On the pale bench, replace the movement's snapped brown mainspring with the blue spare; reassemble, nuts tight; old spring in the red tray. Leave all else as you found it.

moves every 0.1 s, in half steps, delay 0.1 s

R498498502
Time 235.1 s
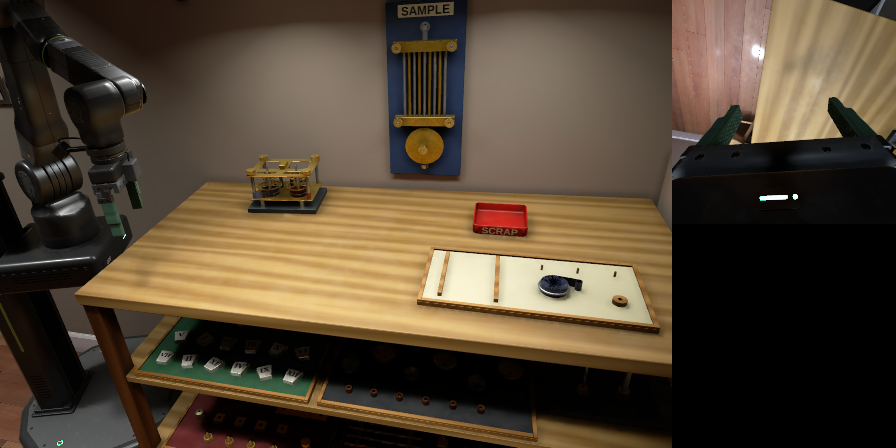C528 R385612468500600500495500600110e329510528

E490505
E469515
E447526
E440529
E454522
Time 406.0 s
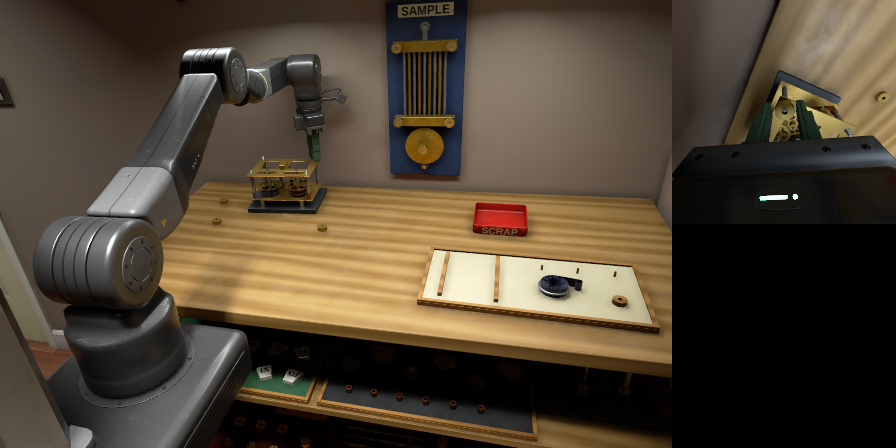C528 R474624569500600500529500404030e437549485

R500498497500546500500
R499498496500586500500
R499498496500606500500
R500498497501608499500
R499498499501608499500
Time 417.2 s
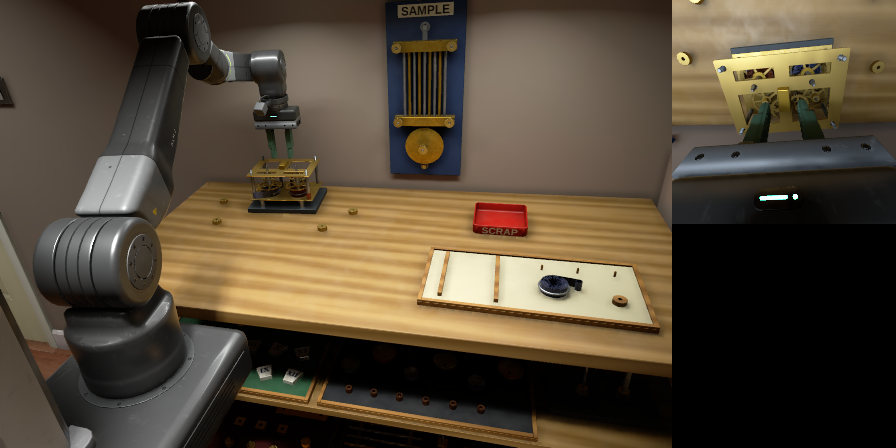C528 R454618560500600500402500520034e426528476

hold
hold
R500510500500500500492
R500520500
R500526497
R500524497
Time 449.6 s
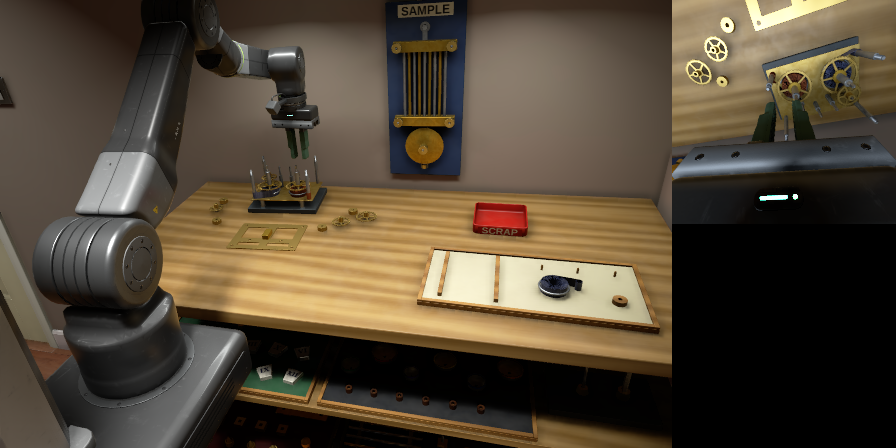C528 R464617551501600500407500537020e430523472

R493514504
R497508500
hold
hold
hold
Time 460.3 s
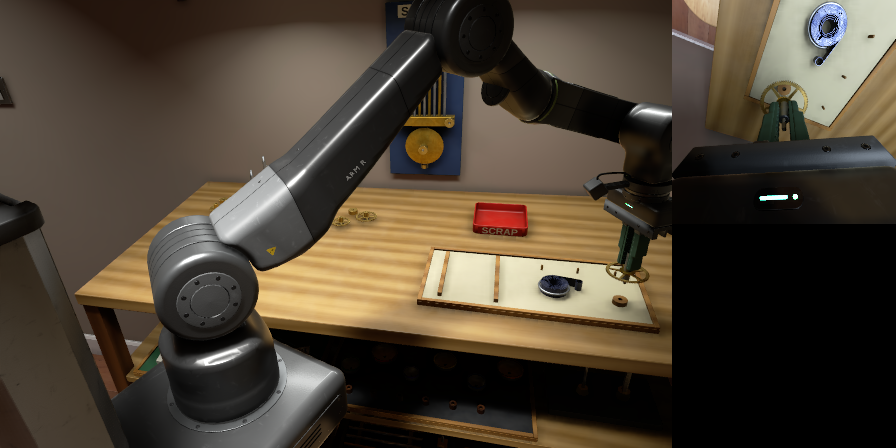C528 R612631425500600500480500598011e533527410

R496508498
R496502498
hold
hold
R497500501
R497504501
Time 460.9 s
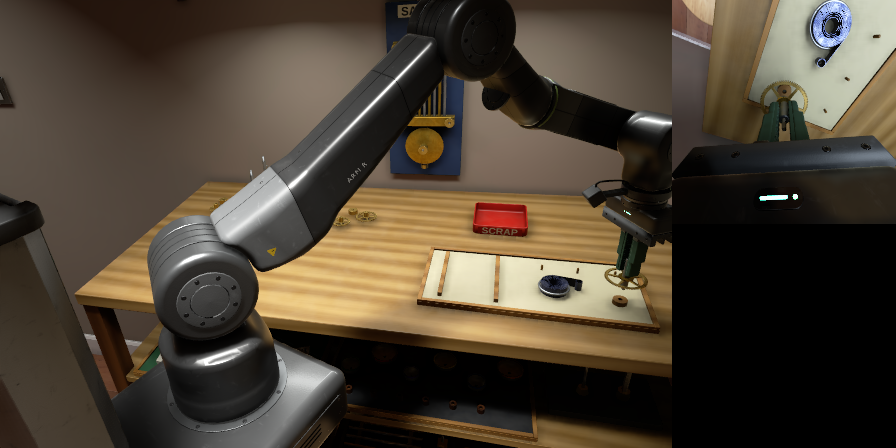C528 R612633425500600500480500598011e533528410

R497506501
R496508498
R496508498
R498508499
R497508501
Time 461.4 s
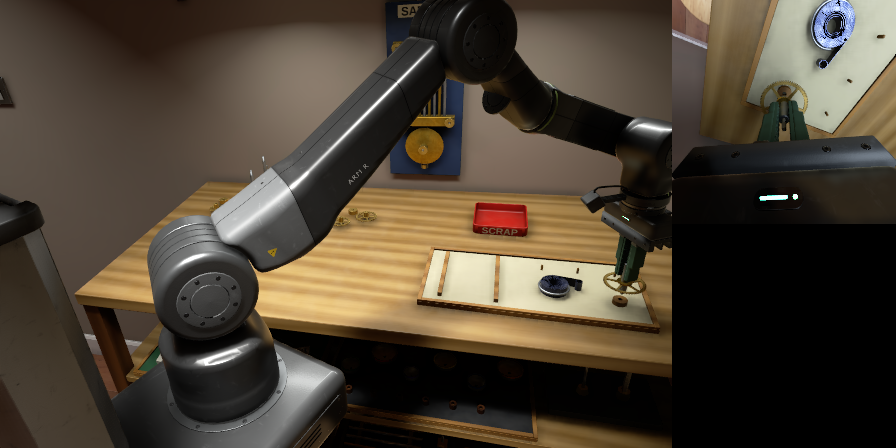C528 R612636425500600500480500598011e534529410

R497508501
R496508498
R496508498
R498508499
R497508501
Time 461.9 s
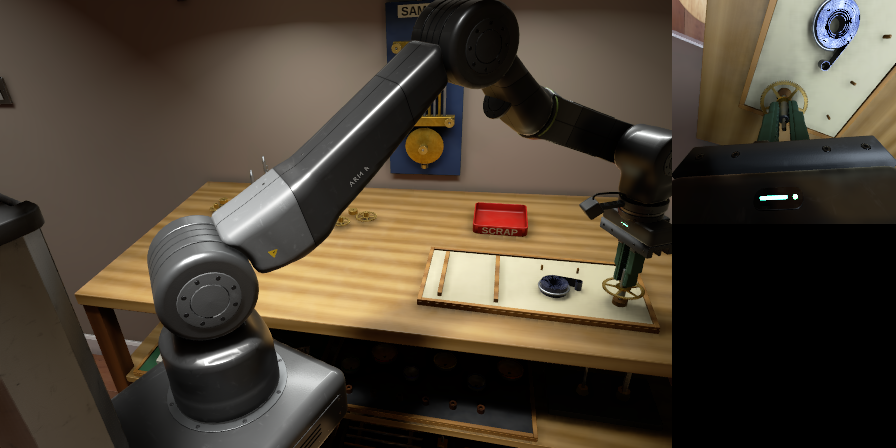C528 R612638425500600500480500598011e535531410

R497508501
R498508499
R498506499
hold
R498498499
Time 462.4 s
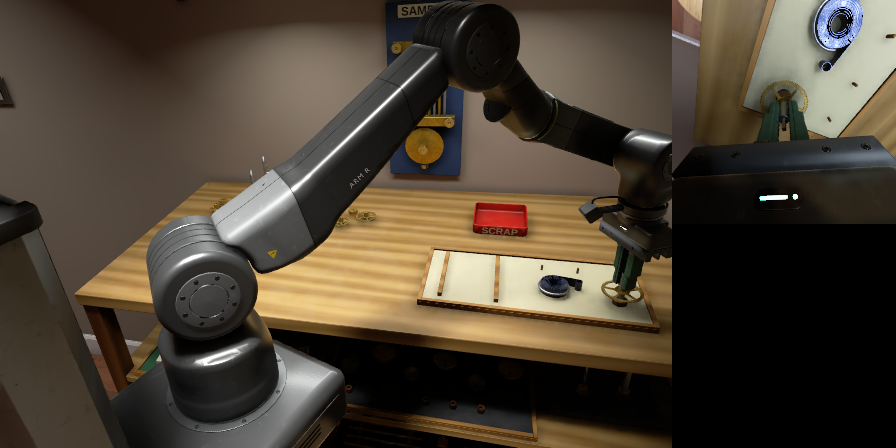C528 R612640426500600500480500598011e535532411

hold
hold
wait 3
R496498498500500500510
R496498498500502500509
hold
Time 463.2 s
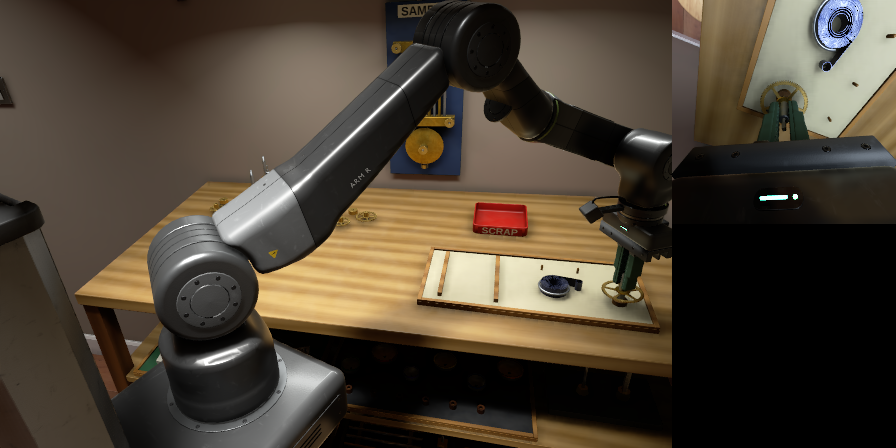C528 R612640425500600500481500598021e535531411

R497498501500500500500
hold
hold
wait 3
R496496498500500500540
R496490498500500500540
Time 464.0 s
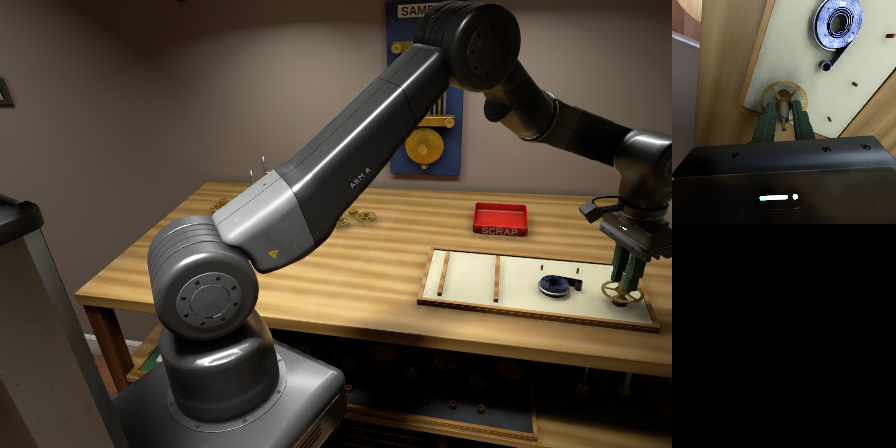C528 R612640426500600500481500598020e535531411

R498478499500500500540
R498464499501500498540
R498448499501500498537
R495438502500500500500
R480438515
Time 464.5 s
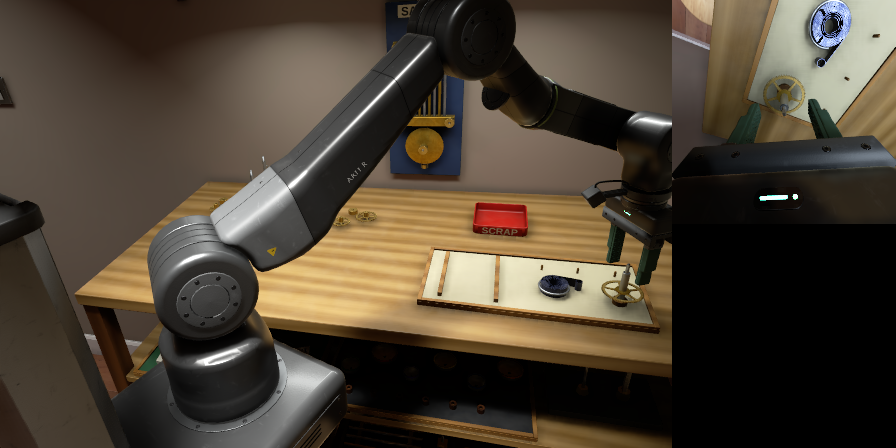C528 R612629426500600500481500598065e532526409

R461442530500496500500
R438452550500492500500
R422462564500486500500
R411470574500480500500
R404474578500472500500
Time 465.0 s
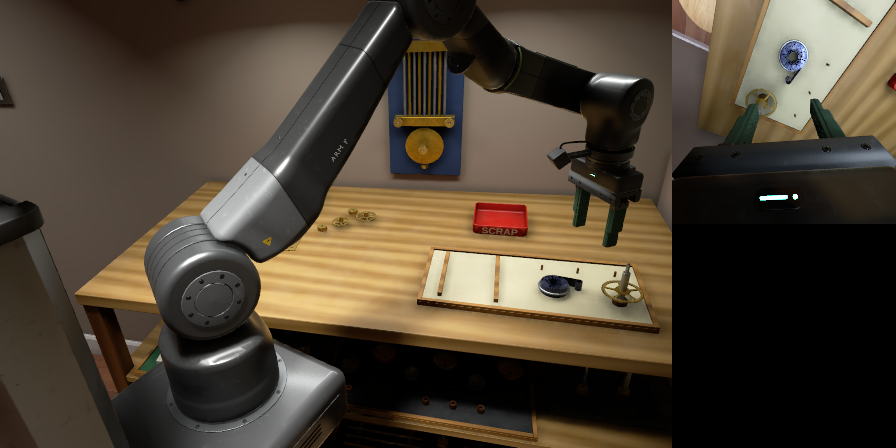C528 R596618440500600500471500596065e518513414

R402478579500464500500
R401480581500456500500
R401484581499450502500
R401486581499446502500
R401488581500446500500
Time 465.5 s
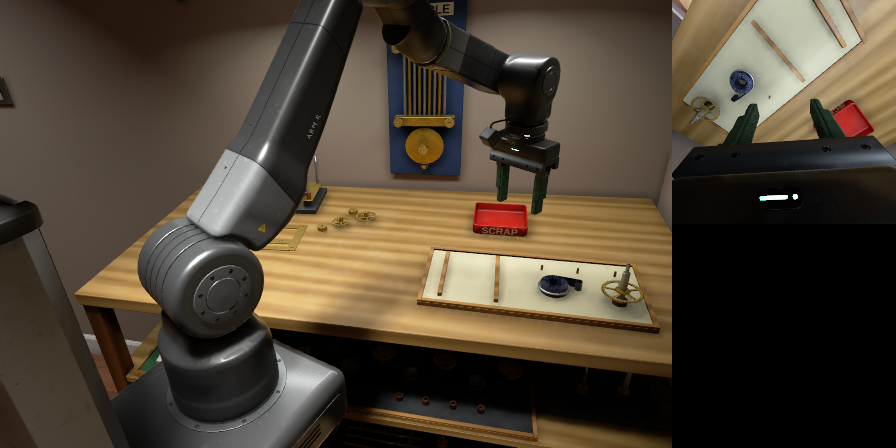C528 R570613461500600500434500576065e502505422

R401488581502446501500
R401490581502444501500
R403492582500444500500
R403494582500446500500
R401494581502446501500
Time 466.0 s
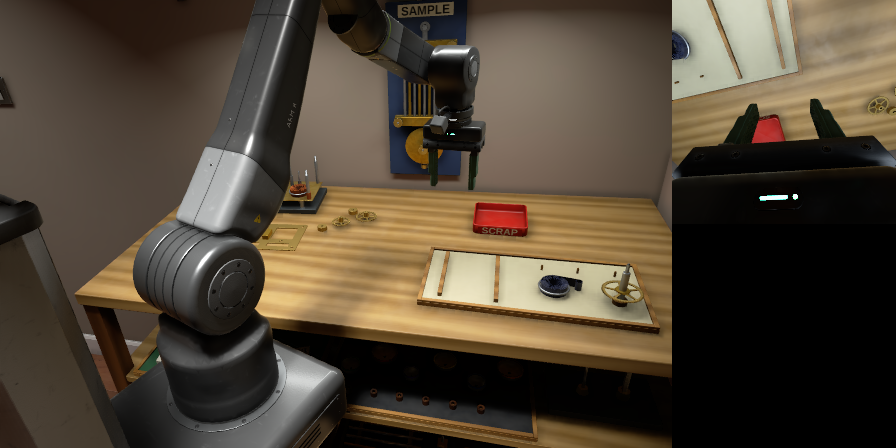C528 R543611484501600500406501533065e487502430

R401494581502446501500
R401494581500444500500
R403498582500444500500
R403498580499446502500
R403500580499446502500
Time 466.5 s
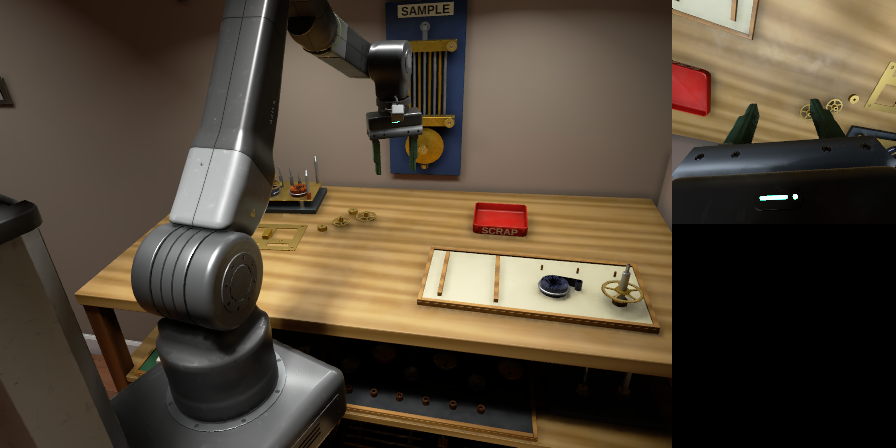C528 R517610506500600500402500482065e474504440

R403500582502446501500
R401502581502446501500
R402502579502448501500
R403504580502454501500
R405506581502462501500
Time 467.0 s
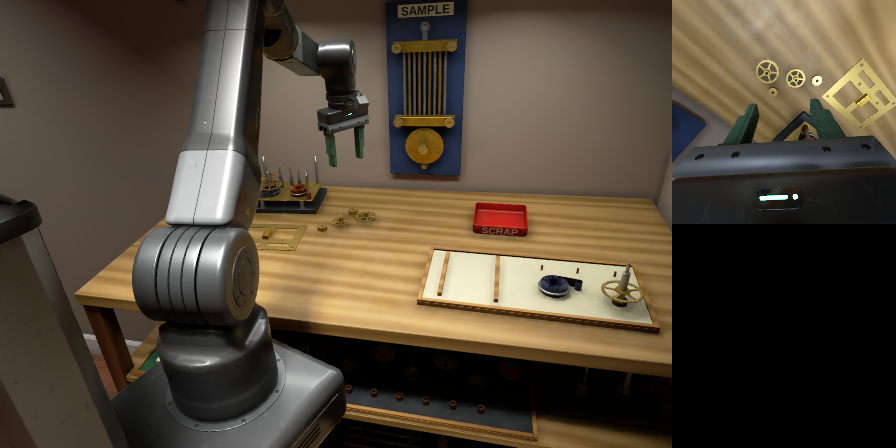C528 R491611529500600500422500438065e461511451

R407510577500470500500
R409512574500478500500
R417514566502486501500
R430516557502492501500
R449518542
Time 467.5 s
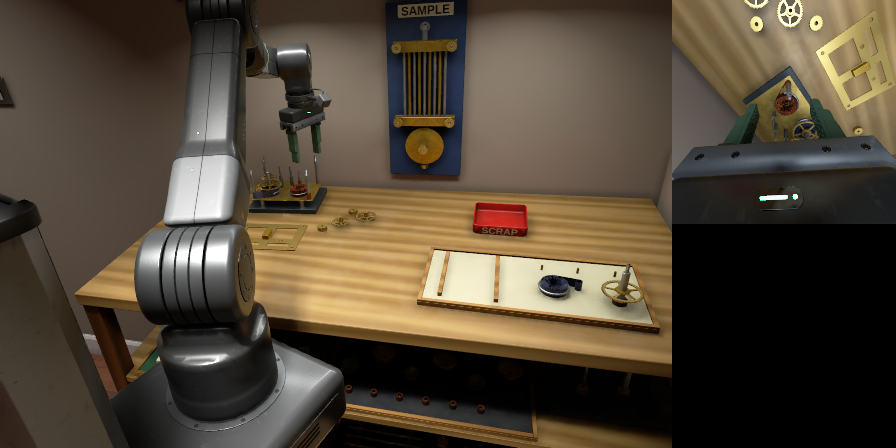C528 R467615548500600500435500424065e450524463

R464518529
R480514515
R491510505
R498504499
R501500498
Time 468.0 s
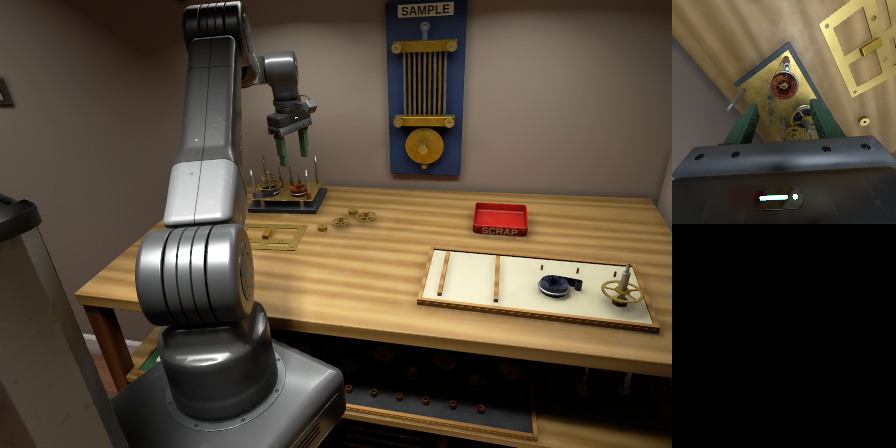C528 R462619553500600500435500424065e447529466

hold
R501498498
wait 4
R503498495
R505498494
hold
hold
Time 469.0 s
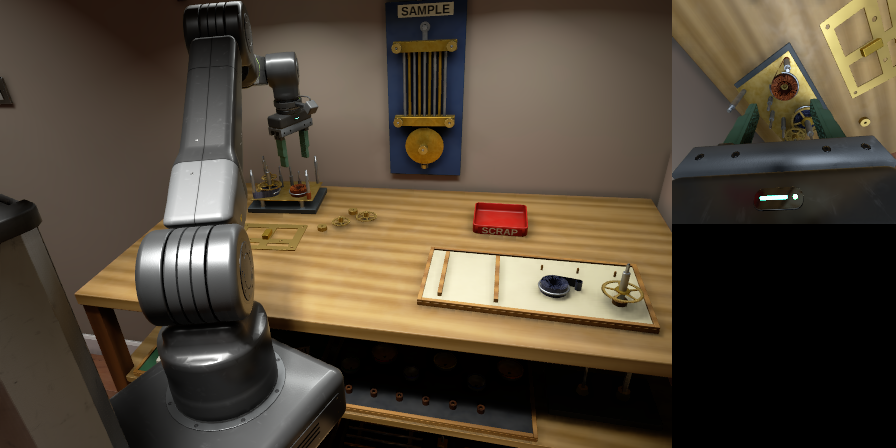C528 R463619552500600500435500424065e448529466

R499498497
hold
R499502497
R500508496500498500500
R500520496
R500534496
R499546497
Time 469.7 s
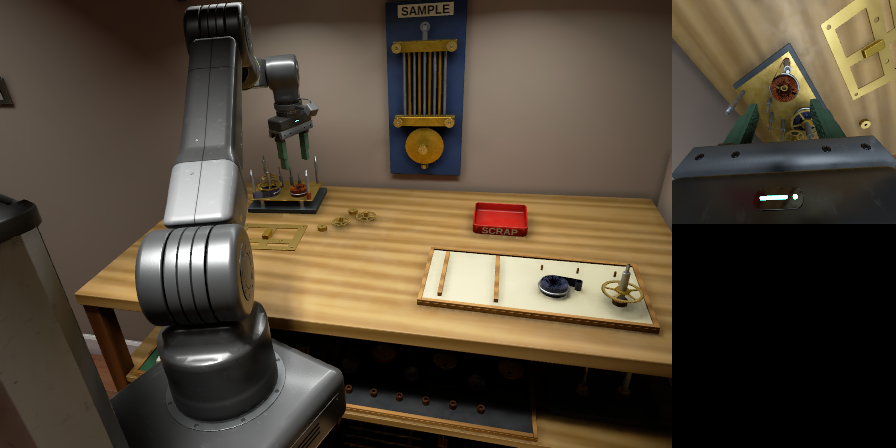C528 R462623552500600500435500424065e447531467

R499552497
R501552498
R502550496
R502546496
R499532497
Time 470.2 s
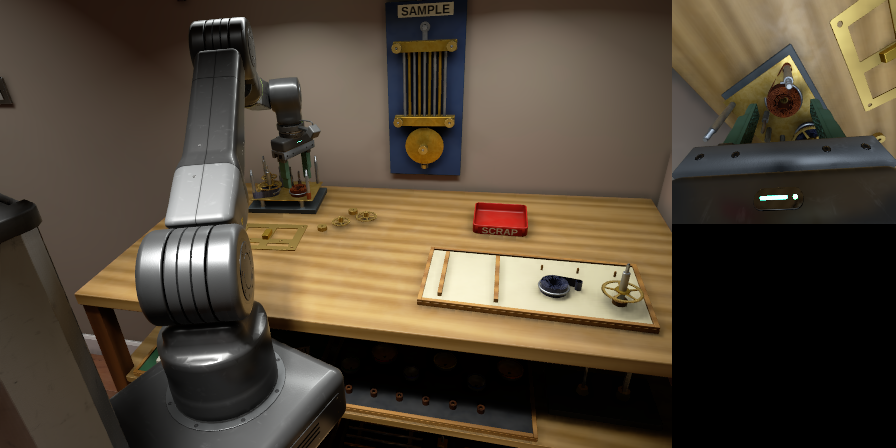C528 R462637552500600500435500424065e447537471

R499520497
R501510498
R502504496
hold
hold
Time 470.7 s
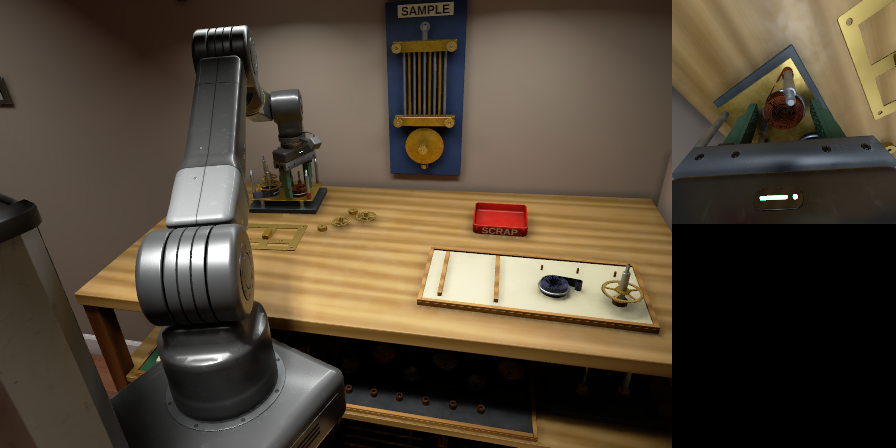C528 R462641552500600500435500424065e447539472

R501498498500500500460
R501498498500500500460
R499498497500500500460
hold
R499498497500500500460
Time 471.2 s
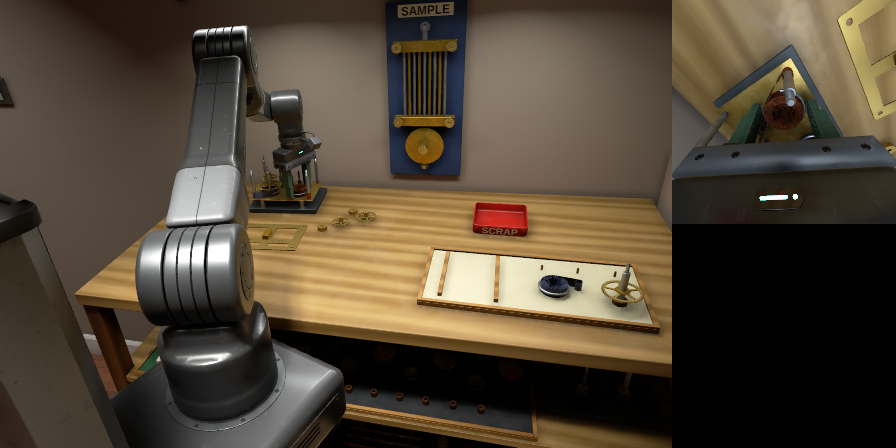C528 R462641552500600500435500424054e447539472

R501498498500500500490
R501498498502500501490
R502498496502500501490
R502498496500500500500
hold
hold
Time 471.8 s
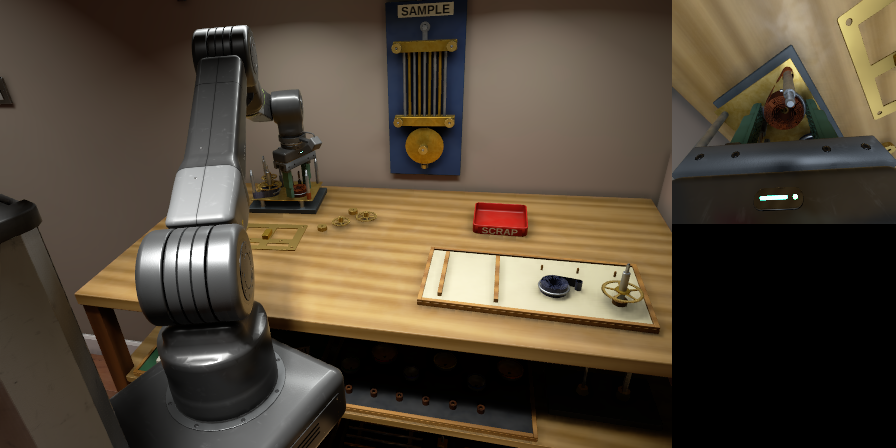C528 R462641552500600500435500424054e447539472

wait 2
R499494497
R499490497
R501478498
R501466498
R502452496
R500444496
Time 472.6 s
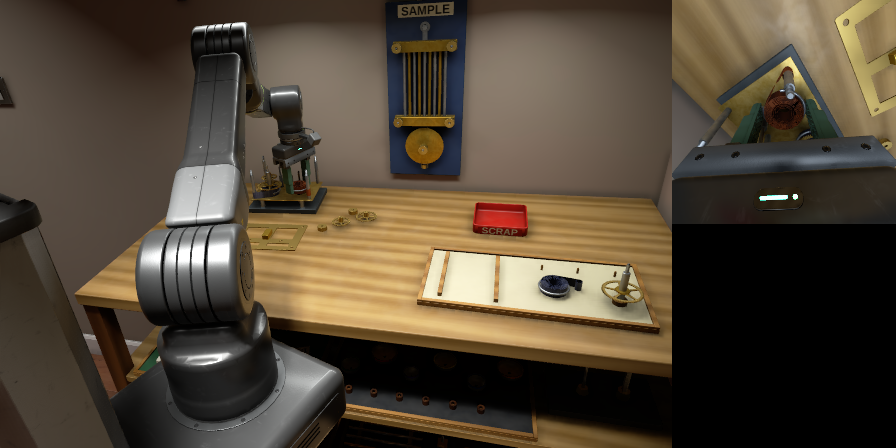C528 R462637552500600500435500424054e447535470

R499442497
R501442498
R502442496
R507442495
R528452487
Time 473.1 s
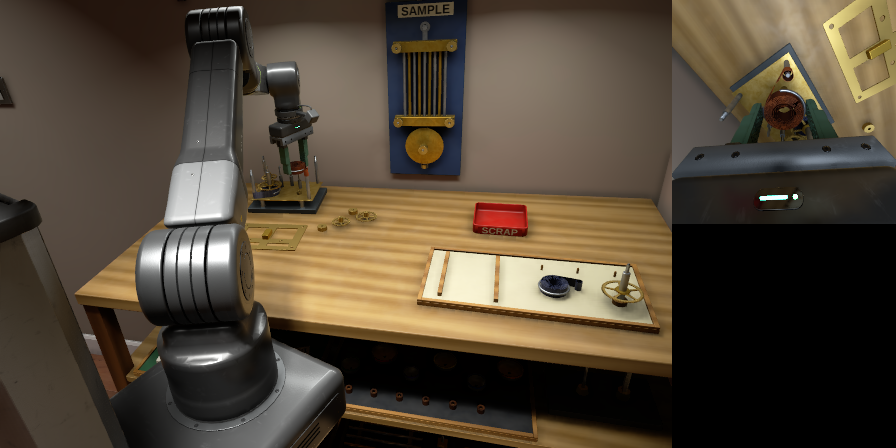C528 R462622552500600500435500424054e448529466

R557466479
R584478469500498500500
R602486465
R613492459500496500500
R619498456500494500500
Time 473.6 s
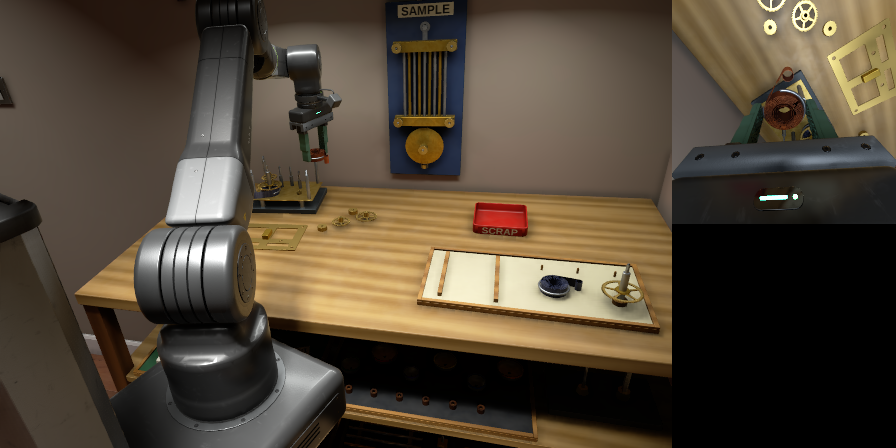C528 R482615546500600500436500423054e459523462

R622500455500492500500
R624502456500492500500
R624506456501492498500
R622510455501492498500
R622512455498490499500
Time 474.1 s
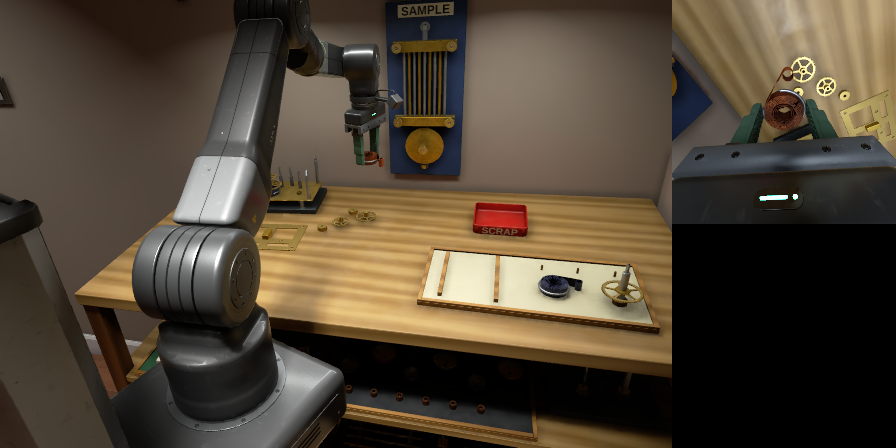C528 R515617534500600500442500418054e477523458

R621514456500490500500
R621518456500492500500
R621520456501492498500
R621524456501492498500
R618528457501492498500
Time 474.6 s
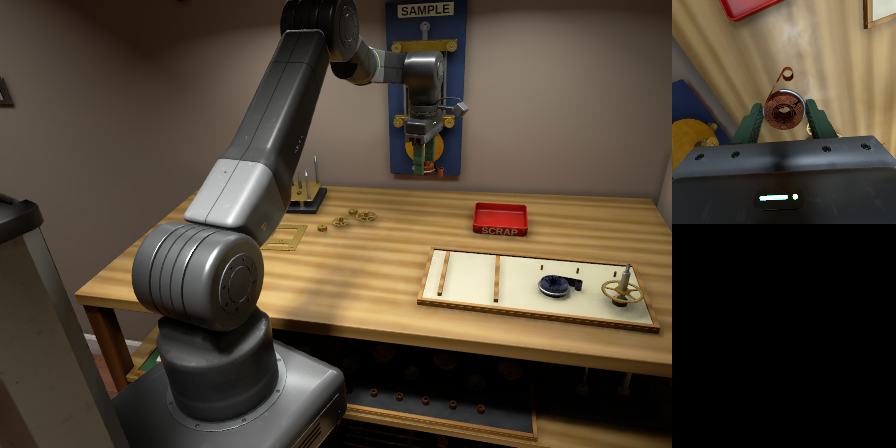C528 R548622523500600500449500414054e495531455

R616534458500494500500
R610538460500496500500
R597544465500496500500
R578548471
R553546479
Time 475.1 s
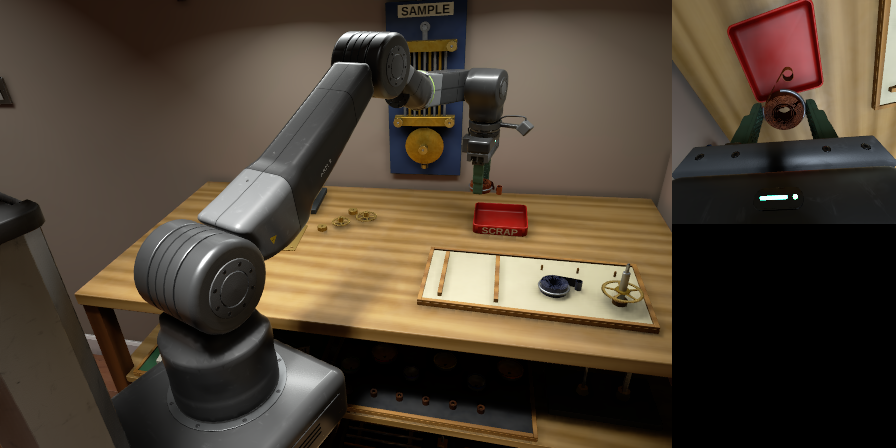C528 R577633513499600500454500411054e512549454

R530540488
R513526495
R504516497
R499506497501500498500
hold
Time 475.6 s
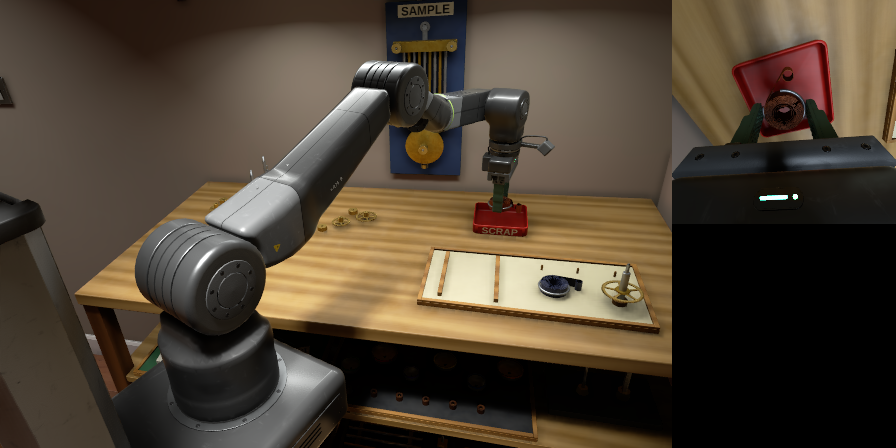C528 R584642511500600500454500411054e515555454

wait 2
R498498499
hold
R496500500
R491506500
R491516500
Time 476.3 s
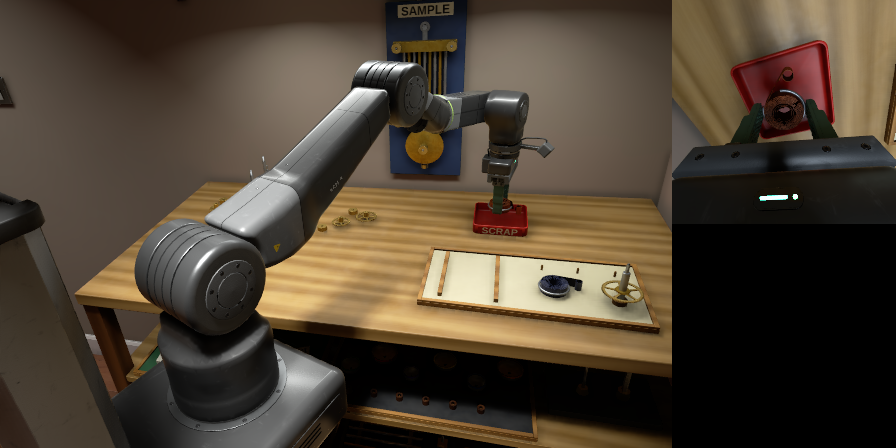C528 R584642511500600500454500411054e515555454

R493528501
R494530499
R496524498
R498512499
R498506499
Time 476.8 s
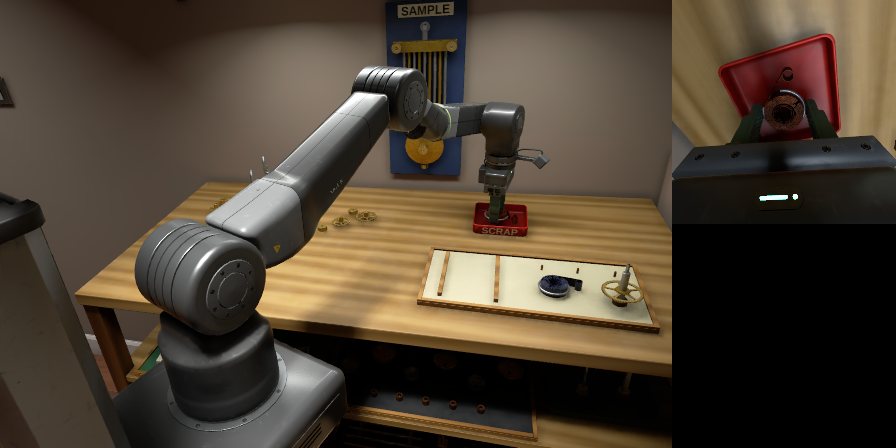C528 R582649511500600500454500411054e515558455

R498502499
hold
hold
R499500497500500500511
hold
hold
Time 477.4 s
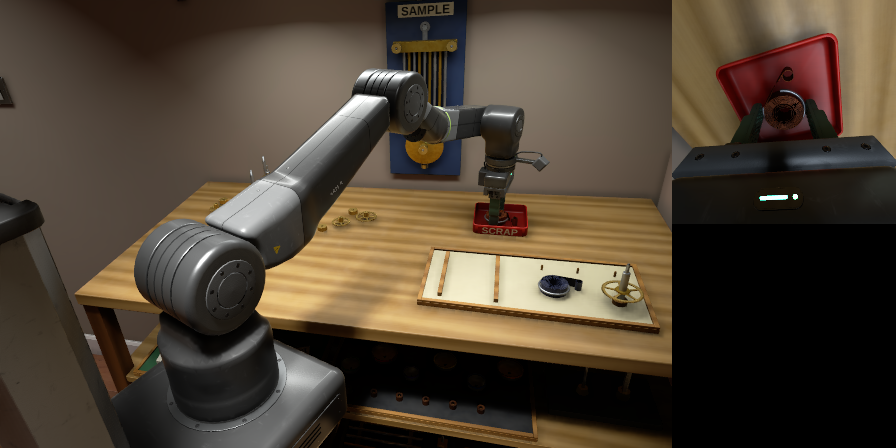C528 R582650511500600500454500411054e515559455

hold
hold
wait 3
R496498500
R495498502
hold
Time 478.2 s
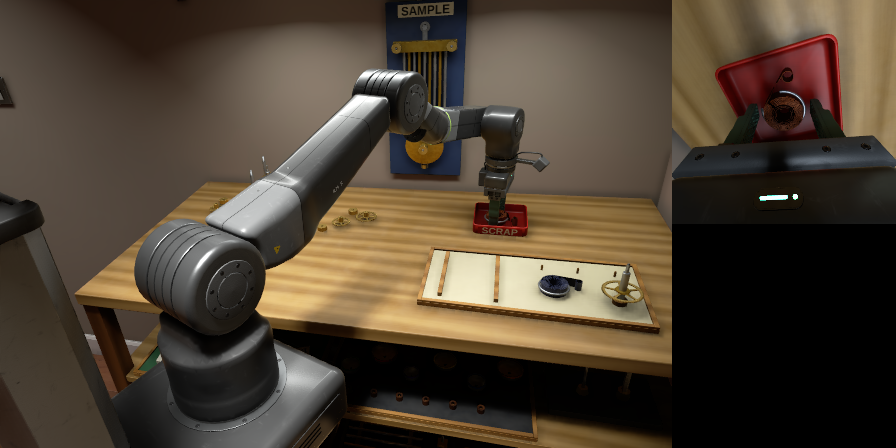C528 R582650511500600500454500411065e515559455

hold
hold
R499488497
R498474495
R500458478500498500500
R502450454500494500500
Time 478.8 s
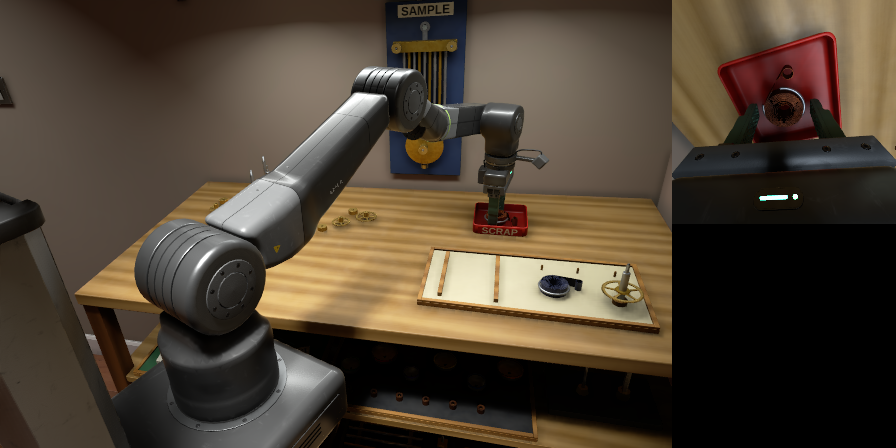C528 R582647511500600500454500411065e515554454

R505452420500484500500
R508462393500476500500
R509470376500468500500
R509476371500462500500
R508484368500460500500
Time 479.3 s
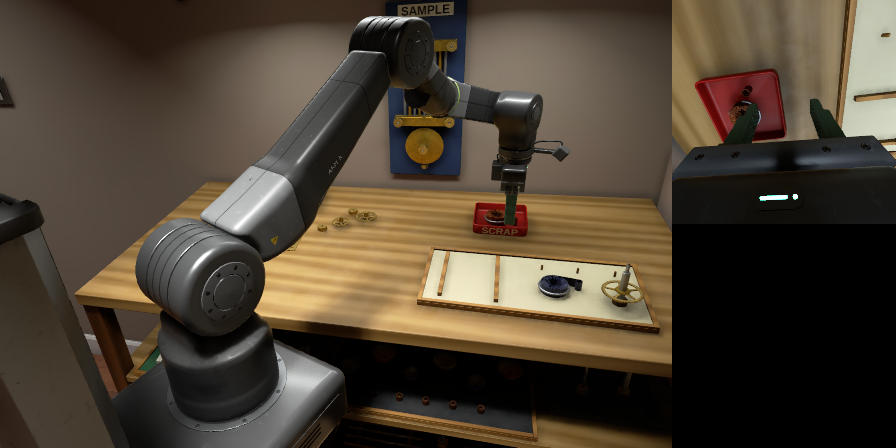C528 R584637485500600500473500404065e516531439

R508490368500460500500
R508494368498462499500
R508498373498466499500
R508506388499476502500
R504510409499488502500
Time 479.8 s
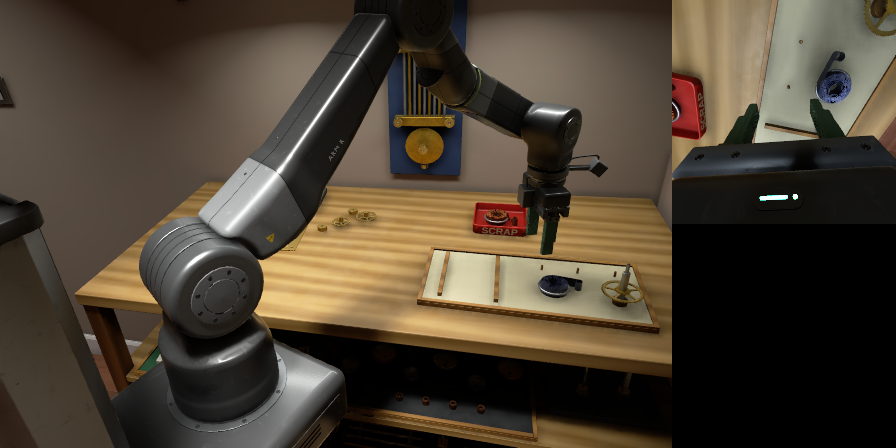C528 R587635451500600501507501400065e519519422

R502514436498496499500
R501514461
R499512479
R497508492500500500500
hold
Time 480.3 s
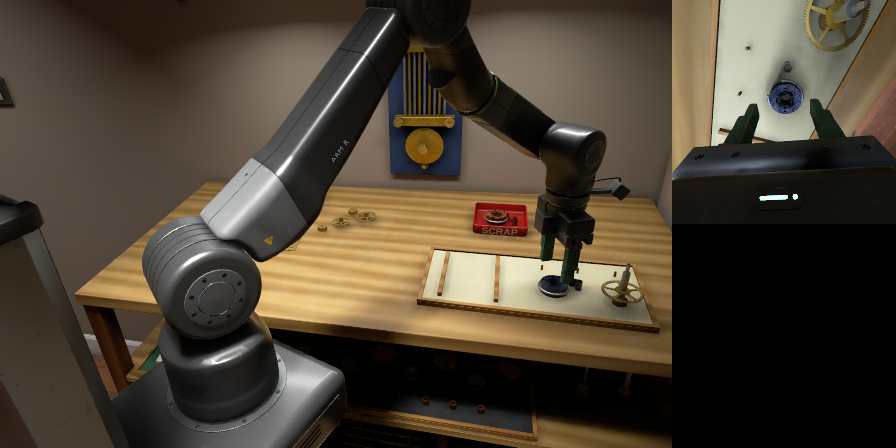C528 R588639438500600500510500401065e522519418

hold
R498498499
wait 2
R498504499500498500500
R496514498500496500500
R496526498500496500500
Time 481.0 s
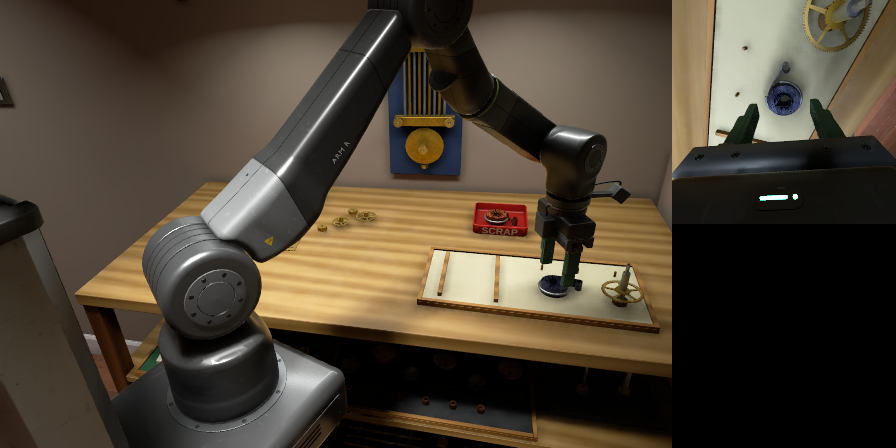C528 R588641438500600500512500401065e522520418

R497534501
R497528501500498500500
R498520499
R498510499
R498504499
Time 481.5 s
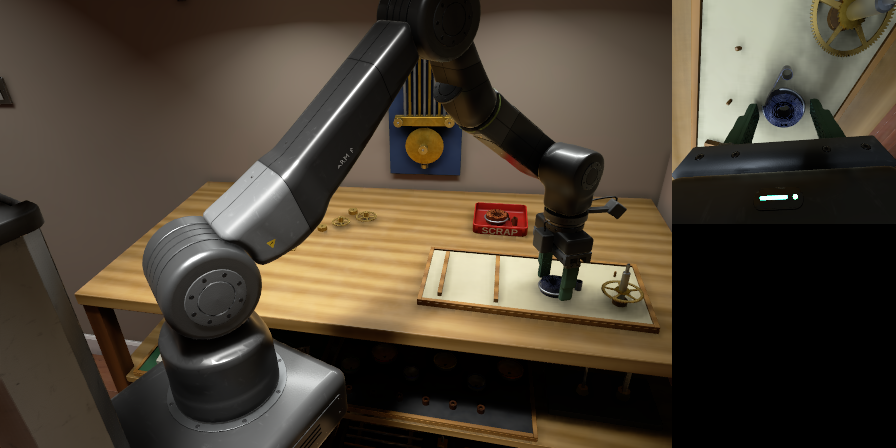C528 R588648438500600500514500401065e525524419

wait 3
R497498501500500500460
R497498501500500500460
R496500498501500498460
R496498498501500498460
R496498498500500500490
